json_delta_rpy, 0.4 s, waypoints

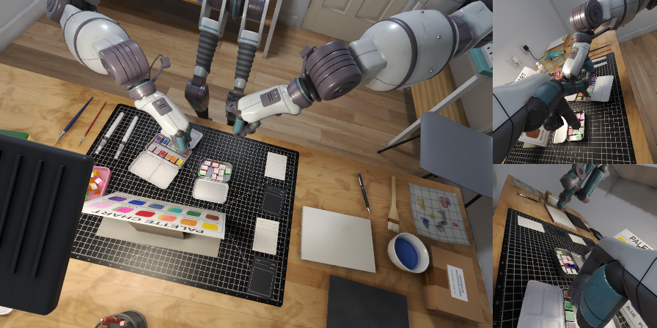R 605 21 42, 14 22 -97, 54 80 25, 0, tips 30 55 100, 26 59 154, 9 55 93. L 566 189 145, -1 -4 -100, -43 90 -3, 0, tips 76 -104 111, 24 -68 156, 8 -55 93. Base. Camera 948 177 654, -49 5 -87, -21 96 17

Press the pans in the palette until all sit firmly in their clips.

{"right": {"position": {"x": 1.6, "y": 1.2, "z": 0.5}, "rotation": {"roll": -2.4, "pitch": 1.1, "yaw": -1.1}, "thumb": {"thumb_x": 0.2, "thumb_y": 0.0, "thumb_z": -0.4}, "index": {"index_x": -0.5, "index_y": -0.2, "index_z": 0.0}}, "left": {"position": {"x": -23.1, "y": 21.3, "z": 7.5}, "rotation": {"roll": 2.5, "pitch": -0.7, "yaw": 4.9}, "thumb": {"thumb_x": -39.5, "thumb_y": 51.2, "thumb_z": -14.5}, "index": {"index_x": -1.1, "index_y": 1.5, "index_z": -0.9}, "middle": {"middle_x": 0.0, "middle_y": 0.0, "middle_z": -0.1}}, "base": {"forward": 0.0, "left": -0.1, "turn_left": 0.0}}
